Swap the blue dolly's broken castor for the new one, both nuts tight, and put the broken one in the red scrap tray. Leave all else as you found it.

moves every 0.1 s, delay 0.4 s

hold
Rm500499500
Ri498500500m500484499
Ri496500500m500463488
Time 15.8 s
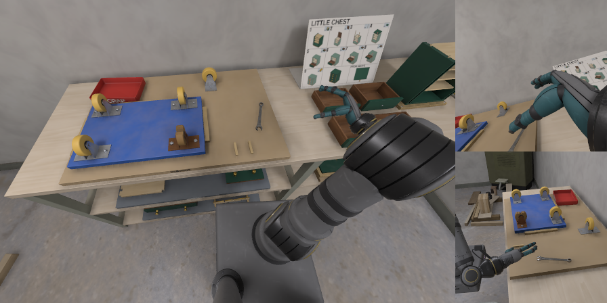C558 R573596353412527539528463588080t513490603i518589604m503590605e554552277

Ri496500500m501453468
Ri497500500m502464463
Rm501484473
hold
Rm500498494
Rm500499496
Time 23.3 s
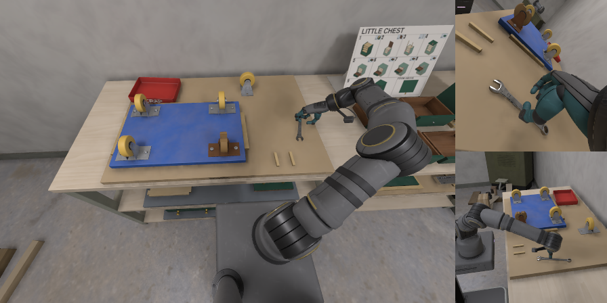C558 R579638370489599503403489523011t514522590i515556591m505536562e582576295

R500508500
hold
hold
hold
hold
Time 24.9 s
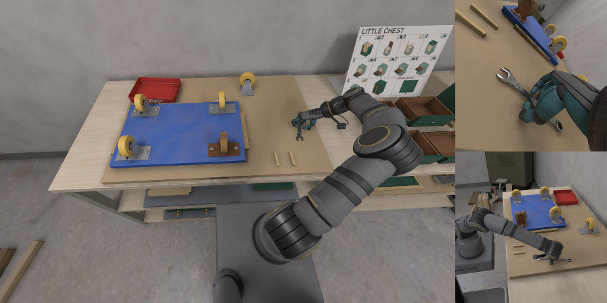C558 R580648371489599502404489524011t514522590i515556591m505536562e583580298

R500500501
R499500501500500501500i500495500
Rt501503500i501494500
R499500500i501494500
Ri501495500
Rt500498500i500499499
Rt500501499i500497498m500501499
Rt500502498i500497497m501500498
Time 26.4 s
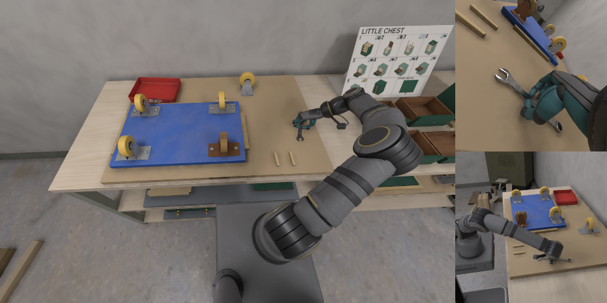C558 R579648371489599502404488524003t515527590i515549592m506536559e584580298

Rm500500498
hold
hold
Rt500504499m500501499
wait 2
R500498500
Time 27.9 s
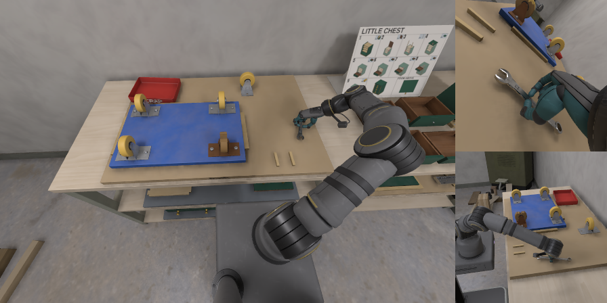C558 R579646371489599502404488525003t515526590i516548592m506537553e583578297

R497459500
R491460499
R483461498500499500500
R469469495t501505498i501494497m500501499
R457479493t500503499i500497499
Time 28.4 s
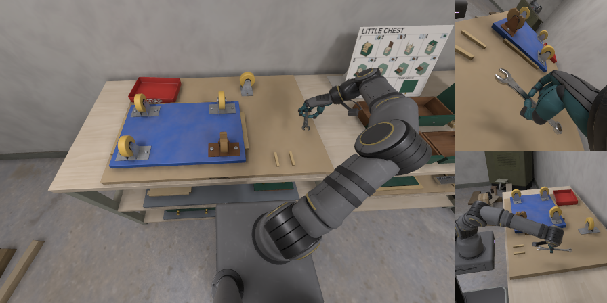C558 R579629371489599503404488525003t515526590i516548592m506537553e580574295

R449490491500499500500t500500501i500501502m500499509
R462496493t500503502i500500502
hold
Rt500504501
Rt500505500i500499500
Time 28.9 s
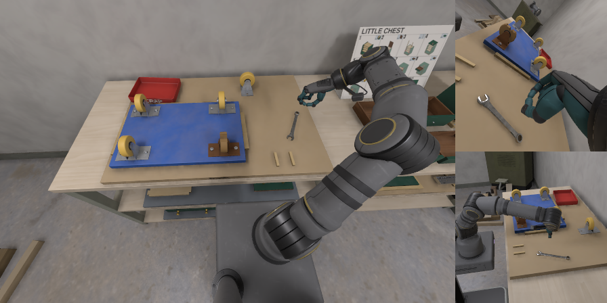C558 R570615370489599503404489524000t515531589i516542589m506538553e574566292

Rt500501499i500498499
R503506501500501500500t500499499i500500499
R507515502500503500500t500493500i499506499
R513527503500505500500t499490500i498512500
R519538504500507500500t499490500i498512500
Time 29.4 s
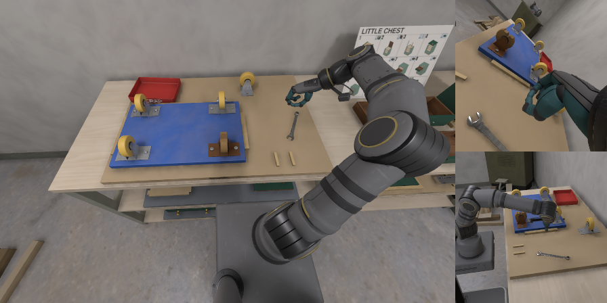C558 R561614368489599503404489524000t515534591i516543592m506536562e570562289

R522543505500508500500
R522545505500508500500t500497500
R518538504500507499500
R514530503500506499500
R509519502
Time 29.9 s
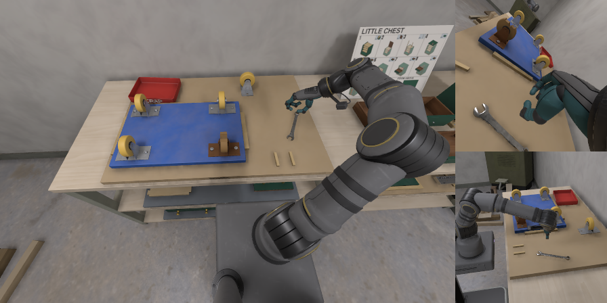C558 R565623369489599503405488530009t514524591i515555591m506536562e572564290

hold
hold
hold
hold
hold
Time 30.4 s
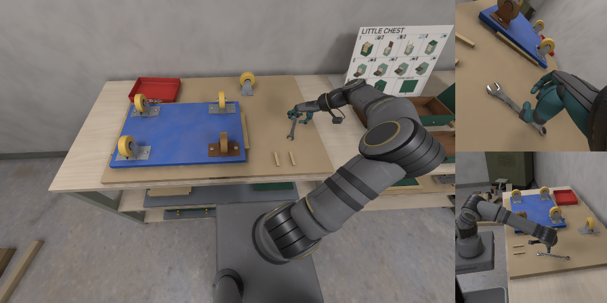C558 R572637370489599504408489538011t514522591i514557591m506536562e577569292

hold
R500507501
R500515501
R501524502500499501500
R501526502
R501522502
R500515501
hold
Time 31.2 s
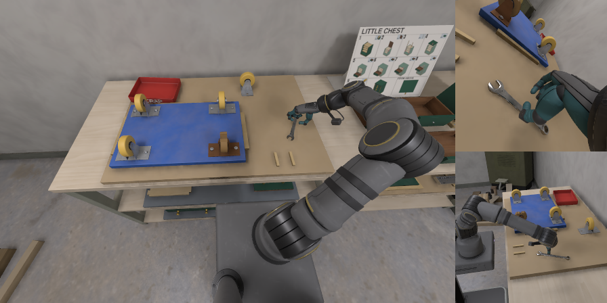C558 R572640371490599504408489538011t514522591i514557591m506536562e578570292

hold
hold
R500500500
hold
hold
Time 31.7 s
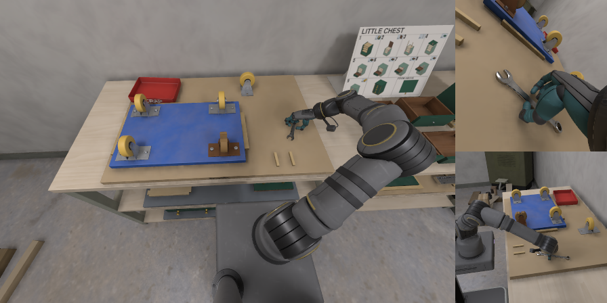C558 R572648371489599504408488537011t514522591i514557591m506536562e580573294

R500500500500502499500t500505500i500496501
R501500500500504499500
Ri501495500
Ri501494500
Ri501494500
Rt500501500i500495500
Rt500499499i500499499
Rt501501498i501497497m500500499
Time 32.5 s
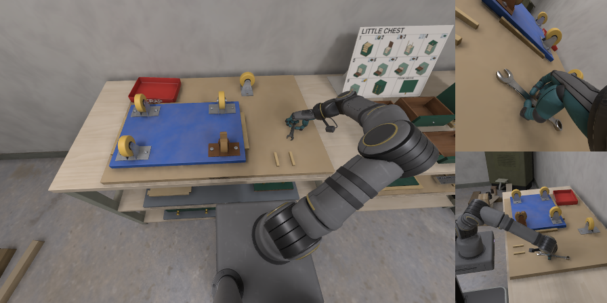C558 R572648371490599505409489540005t514527591i515552592m506536562e580572294

Rt501502498m500500497
Rt501504498i501496498
Rm500500497
Rt500505499i500495499m500500497
hold
Rm500500497
R500499501
R500496501
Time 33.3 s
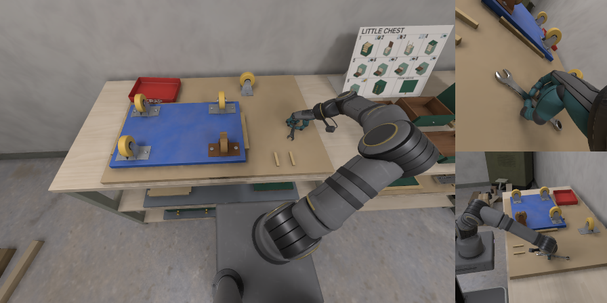C558 R572648371490599505409489540003t515526590i516549591m506537559e580572294

R500489501t501505498i501496497m500500498
R500481500
R500473500
R500466500t500504498m500501499
R500462500
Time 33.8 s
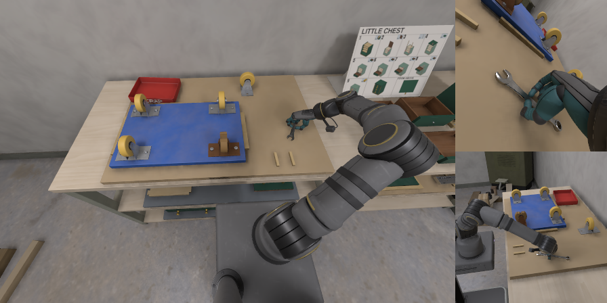C558 R572648371490599505409489540003t514526591i515548592m506537556e580572293

R500460500
R499460500
R497460500
R490460499500498500500
R482461497500495500500
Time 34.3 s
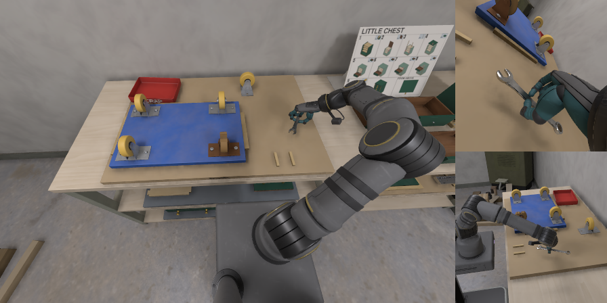C558 R572636371490599505409489540003t515527590i515548592m506537553e577568291

R469469495500491500500
R457479492500488500500
R448490491499486500500
R444496490499485501500
R443499490499484501500
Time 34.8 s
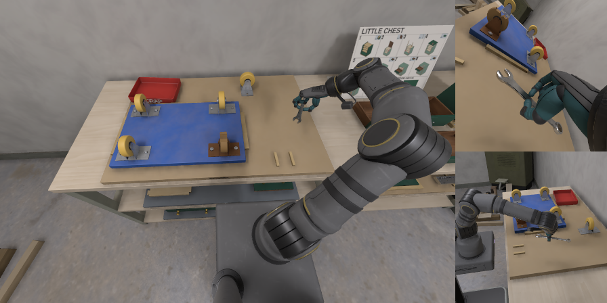C558 R571621371490599505409489539003t515527590i515548592m506538553e572564289

R443499489500484501500
R443499490500484500500
R444500490500484500500
R444500490500484500500
R444500490500484500500
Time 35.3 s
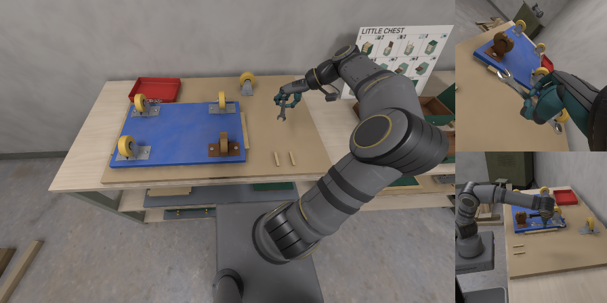C558 R551614367489599502403489522003t515527590i515548592m506538553e565559288

R444499490500484501500
R446500490500485501500
R454500491500487501500
R464500493500490500500
R479499496
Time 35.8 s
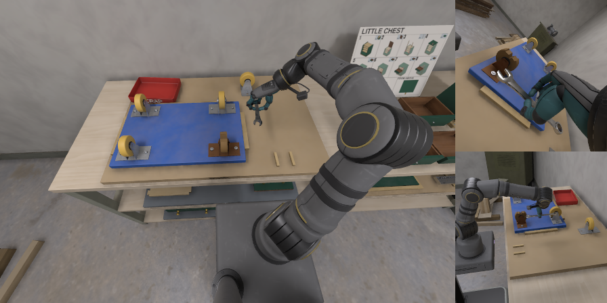C558 R524614362489599500401489496003t515527590i515548592m506538553e559557290

hold
R498499500
hold
hold
hold
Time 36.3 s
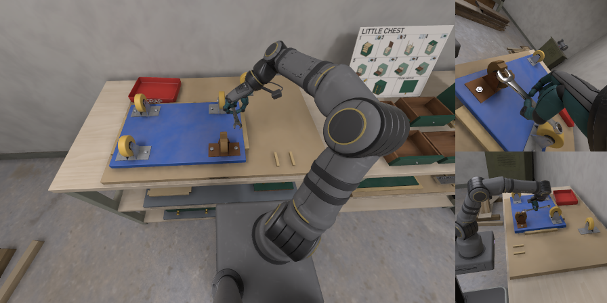C558 R506614358489599497403489478003t515527590i515548592m506538553e555558294

hold
hold
hold
R502499501
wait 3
R500500500
hold
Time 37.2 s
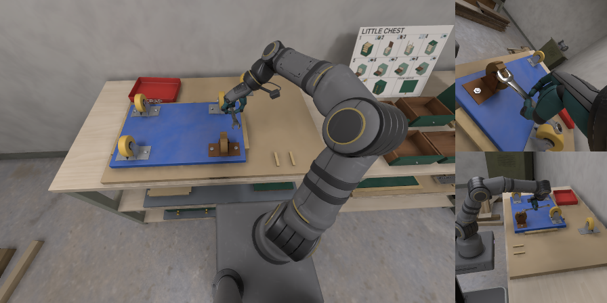C558 R505614358489599497403489478003t515527590i515548592m506538553e555558294

R500501500
R500506500
R500514500
R500526500
R500536500
R500543501
R500544501e511513514
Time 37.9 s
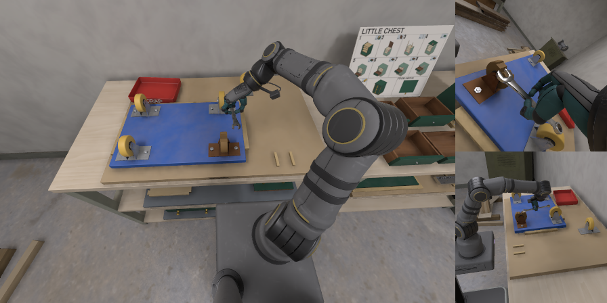C558 R505615359489599497403489478003t515527590i515548592m506538553e555558294

R501537501
R501527500
R501515500
R500507500
hold
